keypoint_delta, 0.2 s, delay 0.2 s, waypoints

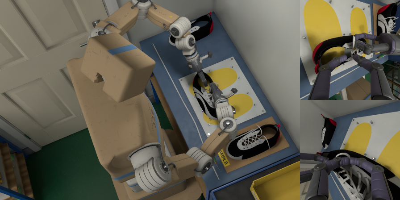R 122 1589 772, -6 58 81, 58 68 -45, 0, tips 0 -7 130, 0 6 131. L 65 1556 789, 34 84 -43, 22 -51 -83, 15, tips 0 16 146, 0 -15 146. Base. Camera 1660, -11 90 41, 99 12 0

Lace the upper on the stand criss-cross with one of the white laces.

R497499502495500498496500499t500505497i500492495 L499500500503497496501502503t500501500i500500500 B501500500
